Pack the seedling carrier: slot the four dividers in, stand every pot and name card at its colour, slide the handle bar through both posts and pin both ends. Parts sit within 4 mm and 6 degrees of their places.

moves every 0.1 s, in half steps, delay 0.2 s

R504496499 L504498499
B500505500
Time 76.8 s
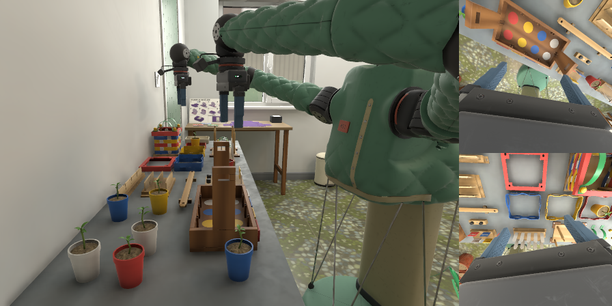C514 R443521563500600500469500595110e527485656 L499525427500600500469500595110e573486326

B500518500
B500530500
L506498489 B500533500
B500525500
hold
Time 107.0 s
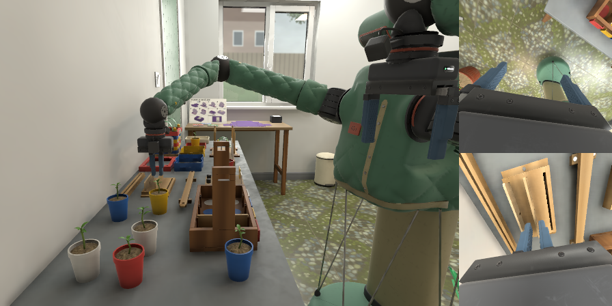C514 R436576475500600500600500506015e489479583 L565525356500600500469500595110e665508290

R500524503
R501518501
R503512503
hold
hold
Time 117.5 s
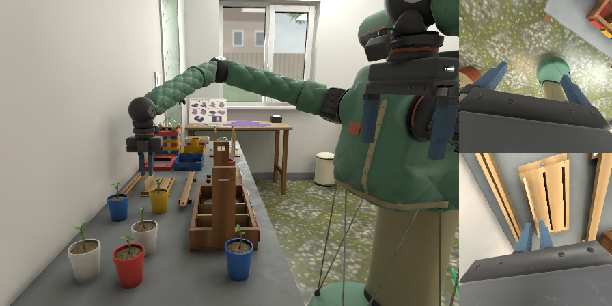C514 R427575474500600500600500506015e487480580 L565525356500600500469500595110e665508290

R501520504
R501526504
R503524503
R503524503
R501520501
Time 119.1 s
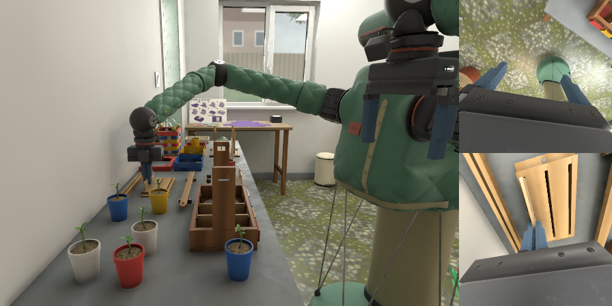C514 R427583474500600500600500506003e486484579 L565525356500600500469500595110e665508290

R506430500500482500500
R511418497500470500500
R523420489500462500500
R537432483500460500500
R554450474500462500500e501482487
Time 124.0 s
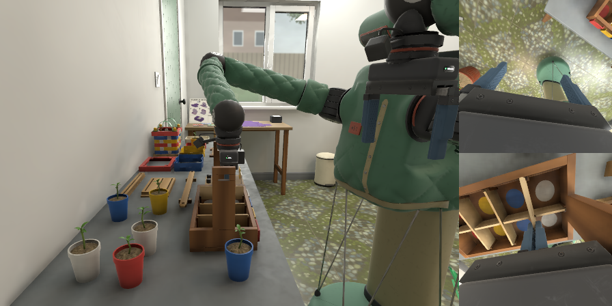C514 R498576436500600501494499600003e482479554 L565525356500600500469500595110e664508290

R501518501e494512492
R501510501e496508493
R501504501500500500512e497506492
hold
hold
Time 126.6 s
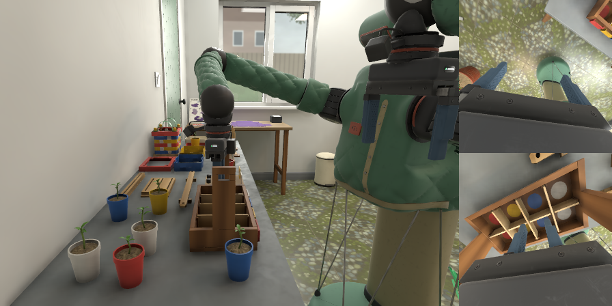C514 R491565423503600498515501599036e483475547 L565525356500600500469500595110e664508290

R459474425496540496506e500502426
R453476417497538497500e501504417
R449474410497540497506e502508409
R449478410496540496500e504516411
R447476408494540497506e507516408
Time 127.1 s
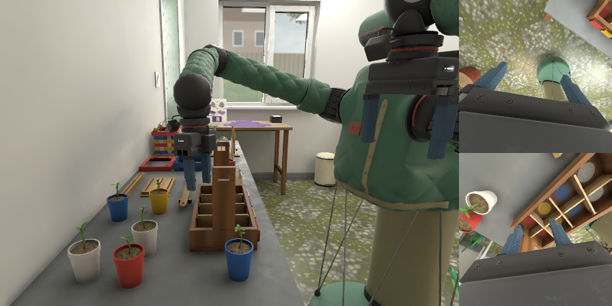C514 R479559403506600494549502587061e483474532 L565525356500600500469500595110e664508290

R447478411494538497500e509518408
R450480417494538497504
R454484424496540496500
R459488431497540497500
R463492438497540497500
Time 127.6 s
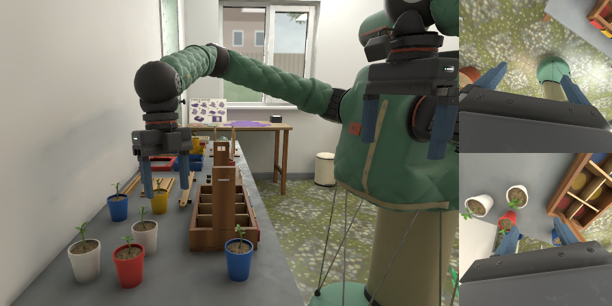C514 R466554380507599489576502565071e485476512 L565525356500600500469500595110e664508290

R466496444494538497500
R464508439494532497500
R464522439497526497500
R477536458499518499500
R490534484
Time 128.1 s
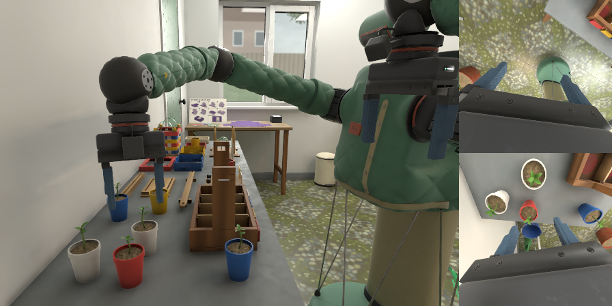C514 R456555363506599484593500537071e488481495 L565524356500600500469500595110e664508290

R499522501499502501500
hold
hold
hold
hold
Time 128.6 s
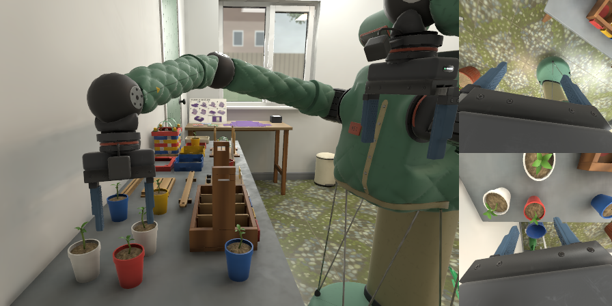C514 R454561359506598483595500532071e489486489 L565524356500600500469500595110e664508290

hold
R501520504
R501544504e501532479
R501560504e498544473
R501562501e498550476
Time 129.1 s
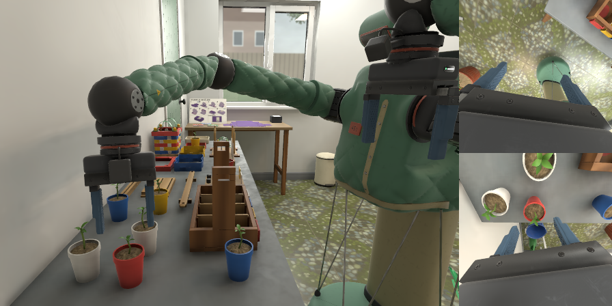C514 R454564359506598483595500532071e489487489 L565525356500600500469500595110e664508290

R501552501e500546480
R500532503
R501514504
R503502503
hold
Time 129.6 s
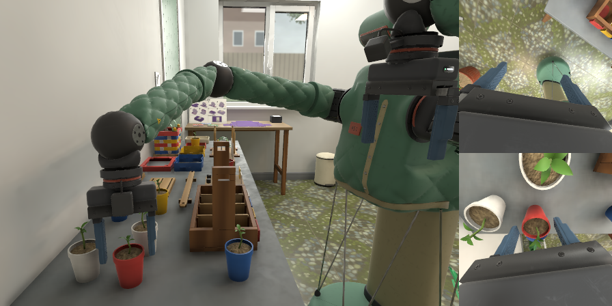C514 R454577359506598484595500532071e488493487 L565525356500600500469500595110e664508290

R503496503500502500479
hold
hold
hold
hold
hold
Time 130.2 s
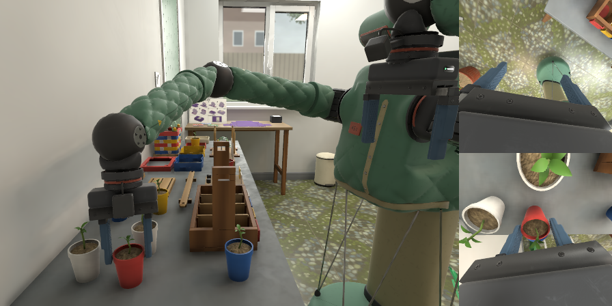C514 R454577359506598484595500531053e488494487 L565525356500600500469500595110e664508290

hold
hold
R501494501
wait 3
R501464504
R501432504
R506400511
R514390523
R527394544
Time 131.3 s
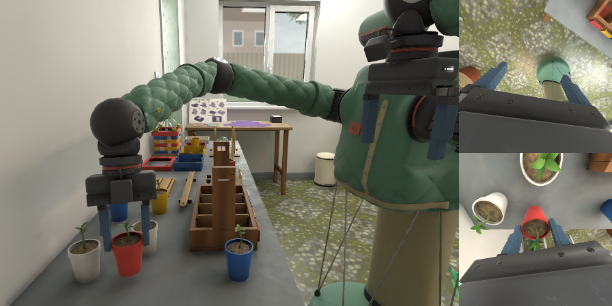C514 R454569359506598484595500531053e489490488 L565525356500600500469500595110e664508290

R541412563e497444554
R551442582e493448572
R560464593e492458582
R566486599e491470586
R571496596e493476581
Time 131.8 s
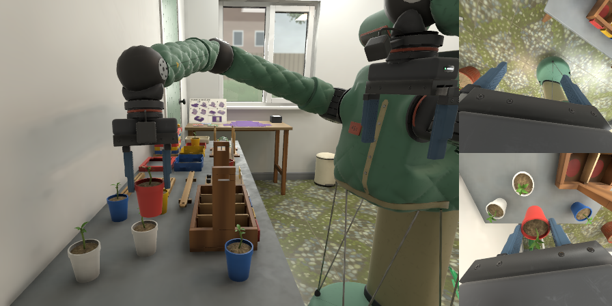C514 R463548374505598483595501531053e488474503 L565525356500600500469500595110e664508290

R582502584e496480569
R594506570e502480552
R605508545e506482523
R610516519e507486496
R602536499e504498470
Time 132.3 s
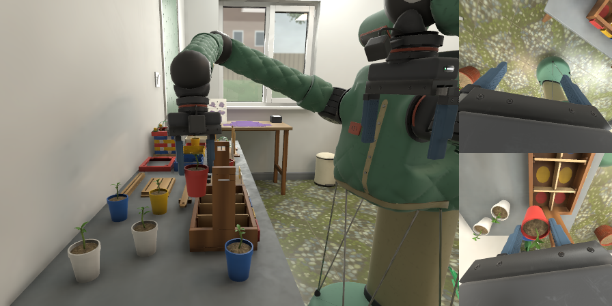C514 R483548394505598483595500531053e488464526 L565525356500600500469500595110e664508290

R583556492
R551558494
R520546500
R504524504
hold
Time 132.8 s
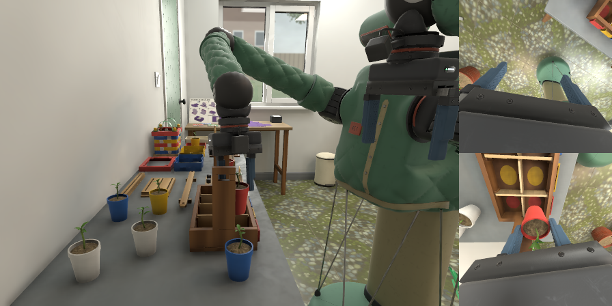C514 R503559394505599484595500531053e489461523 L565525356500600500469500595110e664508290

hold
hold
hold
hold
R500498503
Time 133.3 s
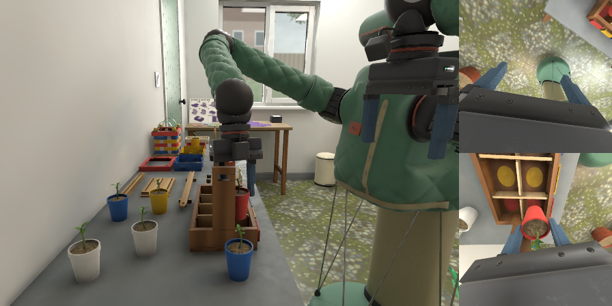C514 R504561394506598484595500531053e488463522 L565525356500600500469500595110e664508290

R500498503
hold
hold
R501516501
R501534501
R501548501
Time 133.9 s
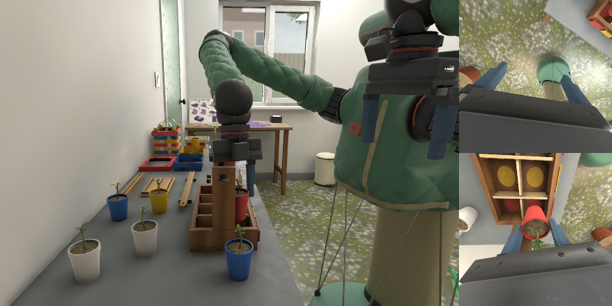C514 R503562394506598484595500531053e488463522 L565525356500600500469500595110e664508290

R501546504e490530482
R501536504e493524482
R501520501e494518486
R501510501e496516487
R501504504499500501510
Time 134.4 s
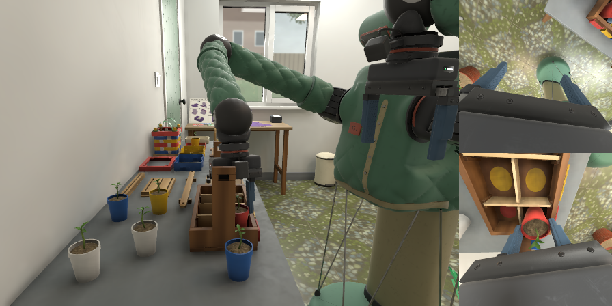C514 R503572394506598483595500531053e487468519 L565525356500600500469500595110e664508290

hold
hold
hold
hold
R501496501
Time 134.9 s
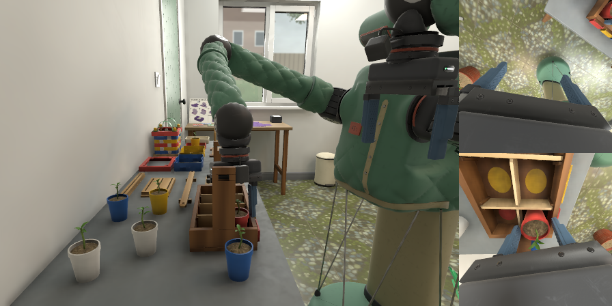C514 R503574394505598483595500531063e487469519 L565525356500600500469500595110e664508290

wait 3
R501472501
R500446503503500500500
R494416503509500503500
R484400501516500504505e523456480
R465398496520500506500e527456467
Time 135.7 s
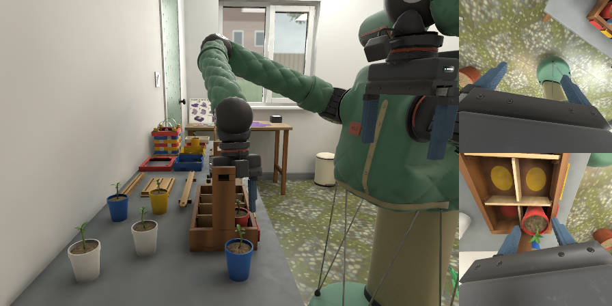C514 R503571394505598483595500531063e487466520 L565525356500600500469500595110e664508290

R441408492523500508506e525466455
R418436486523500508500e517490443
R402460482521500507503e511508432
R394488479520500506500
R391504479518500507500
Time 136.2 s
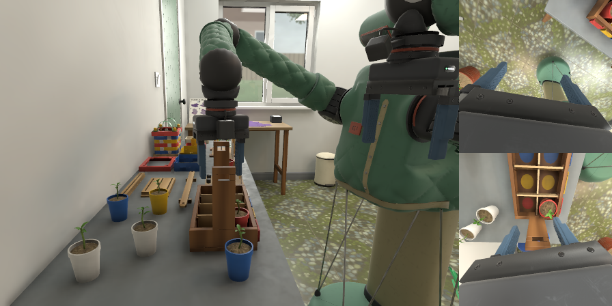C514 R492547392500600500595500531069e494456514 L565525356500600500469500595110e664508290

R391520479520500508500
R397526479521498510500
R407544481520498508500e508562404
R426554483516500507500
R456554493
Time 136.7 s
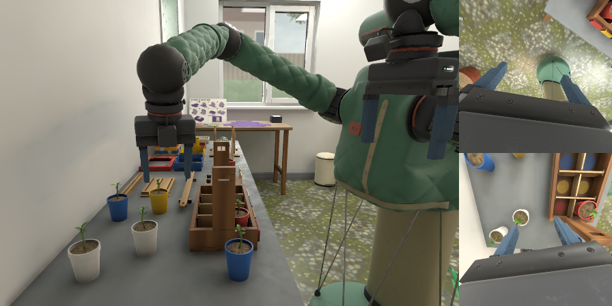C514 R464549386495598519595499531072e495464497 L565525356500600500469500595110e664508290

R484542501504500504500
R497524506
hold
hold
hold
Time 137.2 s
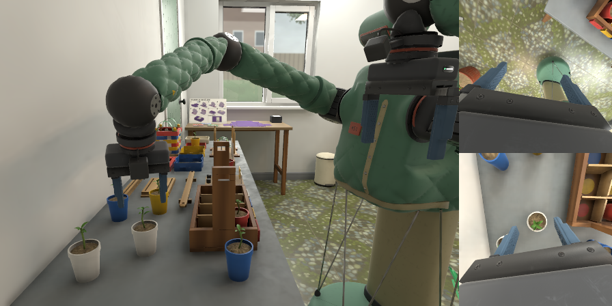C514 R453561384492596527595500531072e495472487 L565525356500600500469500595110e664508290

R501520501
R503544503
R503562503
R500560503
R500550503
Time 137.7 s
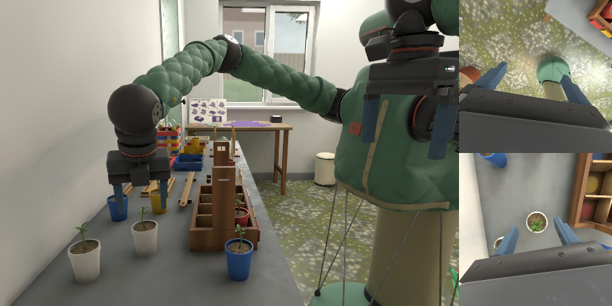C514 R453565384491596527595500531072e494475486 L565525356500600500469500595110e664508290

R503534503
R503514503
hold
hold
R501496501500500500478
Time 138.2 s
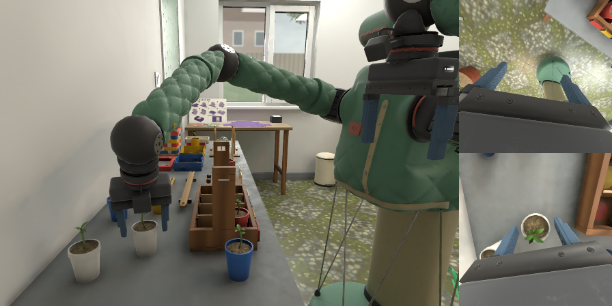C514 R453577384491596527595500531072e493481485 L565525356500600500469500595110e664508290

hold
hold
hold
hold
hold
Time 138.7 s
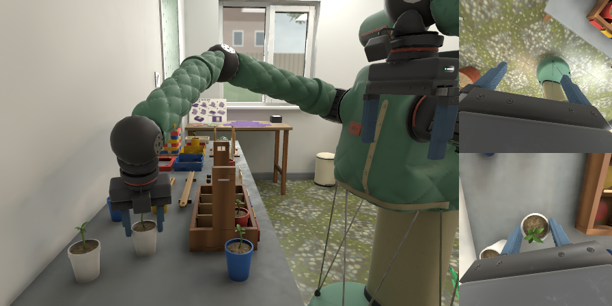C514 R453577383491596527595500531053e493481485 L565525356500600500469500595110e664508290

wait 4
R503496503
hold
R501496504
R501496504e504512484
Re506510483
hold
hold
R503464503
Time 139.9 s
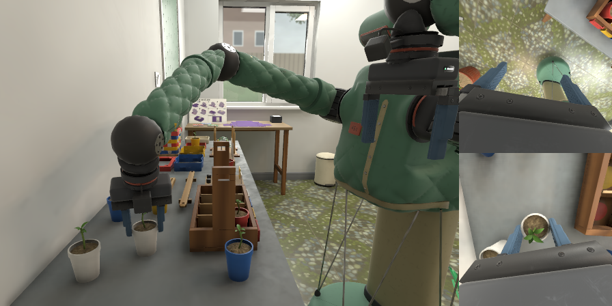C514 R453577384491596527595500531053e493480484 L565525356500600500469500595110e664508290

R504432507
R516404521
R531404542
R548422565
R563452582e499446569
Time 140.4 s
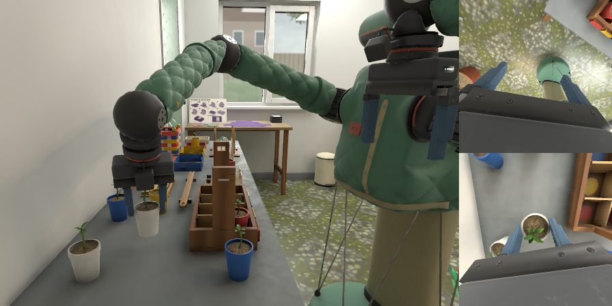C514 R456564386491596526595500531053e494474488 L565525356500600500469500595110e664508290

R570476592e499452575
R573484594e499460575
R574488596e499466575
R575488597e502468575
R574486596e503470574
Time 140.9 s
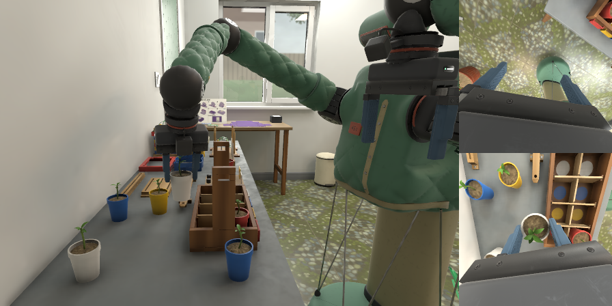C514 R472554407491596526595501532053e494457509 L565525356500600500469500595110e664508290

R574488596e505474572
R574488596e507474572
R573496594e509480568
R570514592e505490558
R561534577e496504541
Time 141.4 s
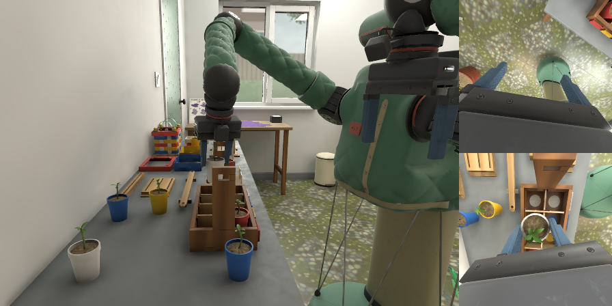C514 R490552432491596526595501532053e496446531 L565525356500600500469500595110e664508290

R537546548e487518513
R516544521e484524490
R504528504
R501510501
hold
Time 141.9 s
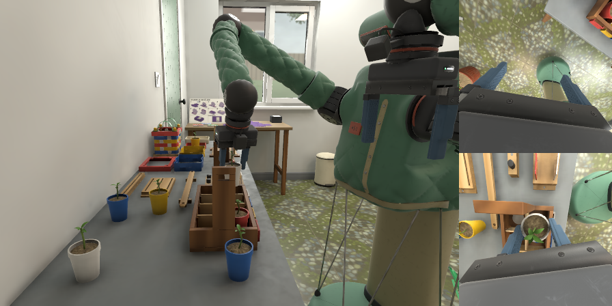C514 R500561445491596526595500531053e497446541 L565525356500600500469500595110e664508290

hold
R503514503
R501534501
R500546500
R500544500
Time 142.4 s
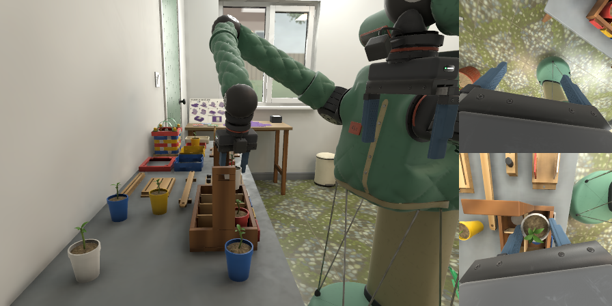C514 R500563445491596527595500531053e496447540 L565524356500600500469500595110e664508290

R501536501
R503522503e491516480
R503510503e496510482
R503504503500500500510
hold
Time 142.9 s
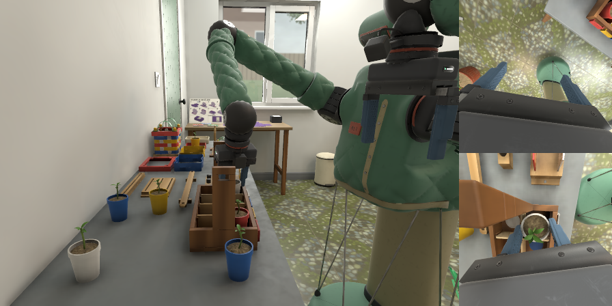C514 R500574444491596527595500531053e493452536 L565525356500600500469500595110e664508290

hold
hold
hold
hold
R501472501
R500444500497498500500
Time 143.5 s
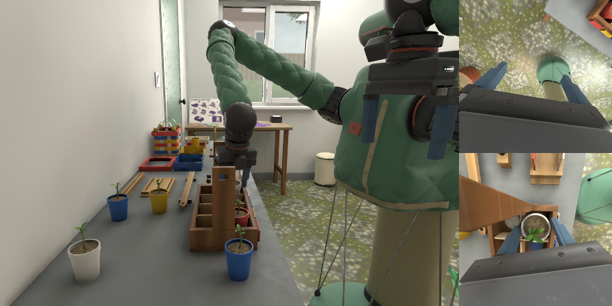C514 R500574444491596527595500531063e493453536 L565525356500600500469500595110e664508290

R494416492493496499500
R486404483490494496503e513478530
R464414459487492493500e504494513
R446440435487492493500e491514483
R432468418489492494500e479534459
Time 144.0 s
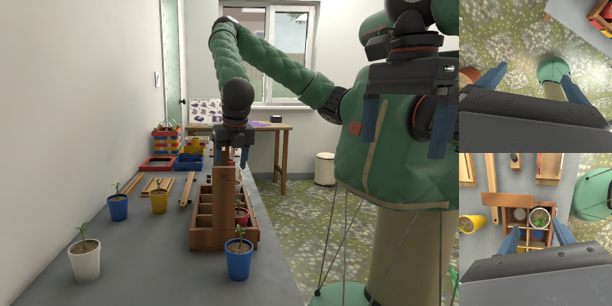C514 R499559442492597523594500534066e496447542 L565524356500600500469500595110e664508290

R426484413489494494500e476542445
R425496414489494494500e476548439
R426496416489494497503
R427494414489492497500
R427494414489492497504
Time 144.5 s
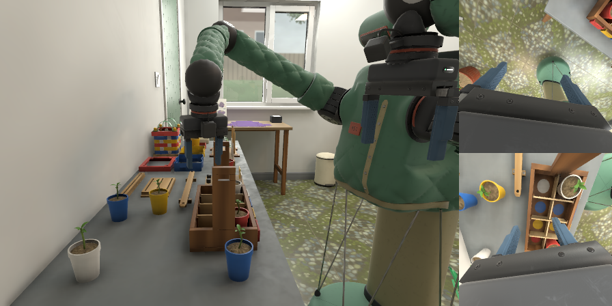C514 R480551420498599511592498540066e492453535 L565525356500600500469500595110e664508290

R425496414487494496500e481556425
R423498413487494496500e485558418
R427496414489494497500e488562415
R426496413489494497500e492566408
R426494413489494497500e498566402
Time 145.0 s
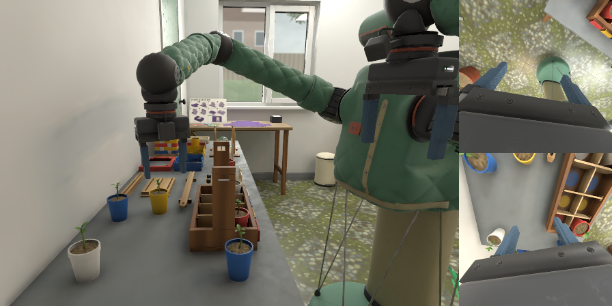C514 R460550397502600502589498546070e488465519 L565525356500600500469500595110e664508290

R426496413487492496503e504570397
R426498413487492496500
R427504414487492496500
R437524424487494496500
R450546439487494496500
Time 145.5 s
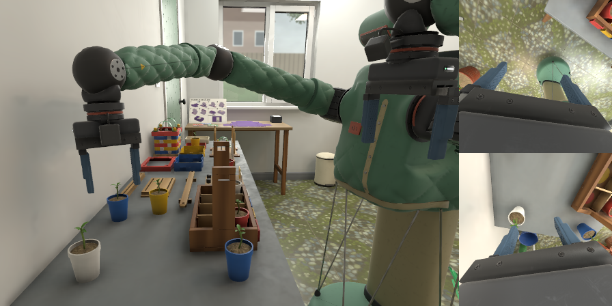C514 R441549374507599492586498552073e488479497 L565525356500600500469500595110e664508290

R472552466490496499500
R490544490
R500524503
hold
hold
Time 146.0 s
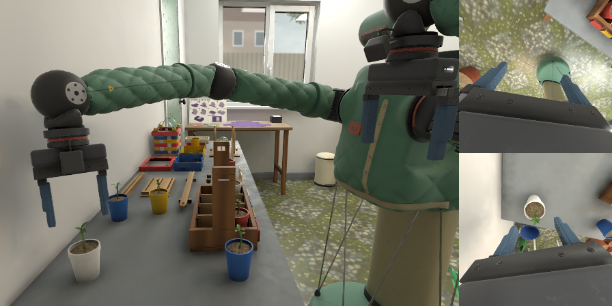C514 R432560363510598485584500555073e491495481 L565525356500600500469500595110e664508290

hold
hold
hold
R503520506
R503544506
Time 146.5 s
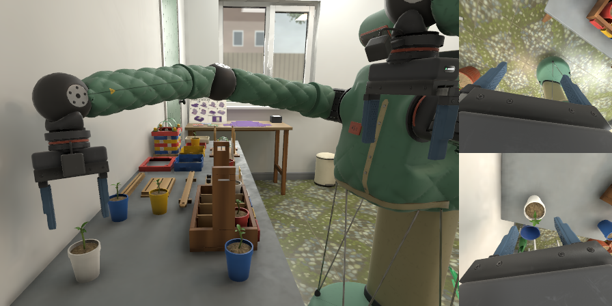C514 R432561362509598485584500555073e490496481 L565525356500600500469500595110e664508290

R501560504
R501560501
R503550503
R503534503
R501512504
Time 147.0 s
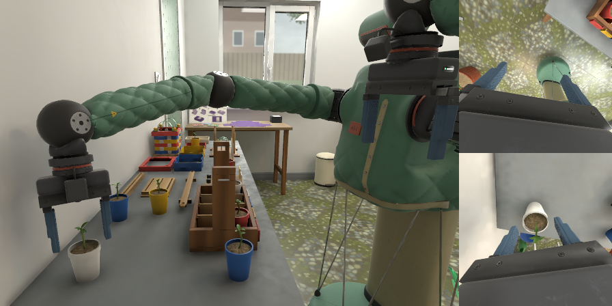C514 R432574363510598486584500555073e489502481 L565525356500600500469500595110e664508290

hold
hold
R503496503500498500477
hold
R501498501500500500500
